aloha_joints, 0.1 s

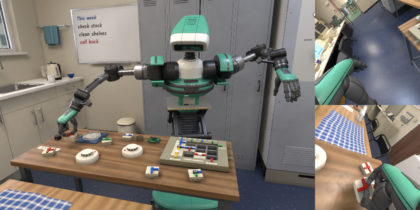R joints 98 110 -103 97 62 -45 44, 377 -670 862, 2 -2 -100, 72 -69 3, 4, tips 17 30 106, 19 55 108, 6 44 65, -10 42 58, -22 41 52. L joints 67 123 -48 133 99 -53 20, 374 401 1035, 0 1 -100, -100 1 0, 96, tips 15 12 123, 21 -106 124, 4 -106 125, -13 -107 122, -28 -104 102. Torso joints 221. Base. Camera 1335 -193 1287, -96 -1 -28, 0 100 -3
[1.162, 2.141, -0.842, 2.317, 1.733, -0.928, 0.344, 1.00, 0.015, 0.012, 0.123, 0.021, -0.106, 0.124, 0.004, -0.106, 0.125, -0.013, -0.107, 0.122, -0.028, -0.104, 0.102, 1.717, 1.916, -1.801, 1.687, 1.086, -0.786, 0.770, 0.05, 0.017, 0.030, 0.106, 0.019, 0.055, 0.108, 0.006, 0.044, 0.065, -0.010, 0.042, 0.058, -0.022, 0.041, 0.052, 0.221, 0.000, 0.000, 0.000]

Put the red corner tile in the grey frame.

[1.153, 2.135, -0.849, 2.315, 1.721, -0.921, 0.350, 1.00, 0.015, 0.012, 0.123, 0.021, -0.106, 0.124, 0.004, -0.106, 0.125, -0.013, -0.107, 0.122, -0.028, -0.104, 0.102, 1.741, 1.927, -1.803, 1.797, 1.058, -0.820, 0.771, 0.01, 0.018, 0.032, 0.105, 0.020, 0.052, 0.107, 0.006, 0.045, 0.066, -0.011, 0.042, 0.058, -0.021, 0.041, 0.053, 0.224, 0.000, 0.000, 0.000]
